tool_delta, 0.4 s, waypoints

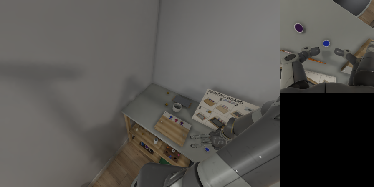R 489 751 259, -3 100 1, -97 -3 25, 42, tips 0 -34 158, 30 125 157, 0 31 160, -30 125 157. Base. Camera 808, 0 68 73, 100 0 0

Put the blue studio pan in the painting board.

R499499550500500500501t500500500i500500500m500499499r500500500 B500500500
